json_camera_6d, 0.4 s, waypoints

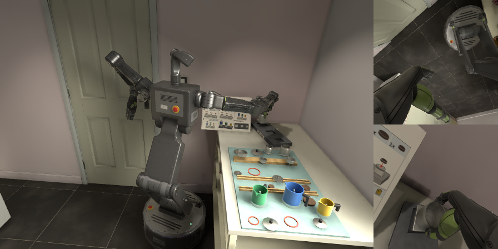R 634 -77 1782, -2 90 42, 18 -41 89, 63, tips 15 8 124, 24 86 125, 7 86 125, -10 43 56, -22 42 51. L -418 -86 1645, -5 67 -74, 16 -73 -67, 96, tips 15 12 123, 21 -106 124, 4 -106 125, -13 -107 122, -28 -104 102. Base. Camera 785, 2 -91 -42
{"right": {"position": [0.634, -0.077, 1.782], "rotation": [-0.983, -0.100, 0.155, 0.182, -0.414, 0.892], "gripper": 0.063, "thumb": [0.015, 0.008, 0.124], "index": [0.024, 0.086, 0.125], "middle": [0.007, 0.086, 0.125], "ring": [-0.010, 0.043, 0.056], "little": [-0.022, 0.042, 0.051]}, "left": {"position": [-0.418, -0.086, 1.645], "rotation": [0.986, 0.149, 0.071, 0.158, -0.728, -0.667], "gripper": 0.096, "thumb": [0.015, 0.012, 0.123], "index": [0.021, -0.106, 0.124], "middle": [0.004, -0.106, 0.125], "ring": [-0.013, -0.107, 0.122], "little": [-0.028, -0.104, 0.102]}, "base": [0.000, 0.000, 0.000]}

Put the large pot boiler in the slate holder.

{"right": {"position": [0.634, -0.074, 1.783], "rotation": [-0.983, -0.099, 0.155, 0.182, -0.414, 0.892], "gripper": 0.049, "thumb": [0.015, 0.020, 0.124], "index": [0.023, 0.081, 0.125], "middle": [0.007, 0.080, 0.125], "ring": [-0.011, 0.043, 0.056], "little": [-0.022, 0.042, 0.051]}, "left": {"position": [-0.418, -0.085, 1.644], "rotation": [0.986, 0.149, 0.071, 0.158, -0.728, -0.667], "gripper": 0.096, "thumb": [0.015, 0.012, 0.123], "index": [0.021, -0.106, 0.124], "middle": [0.004, -0.106, 0.125], "ring": [-0.013, -0.107, 0.122], "little": [-0.028, -0.104, 0.102]}, "base": [0.000, 0.000, 0.000]}
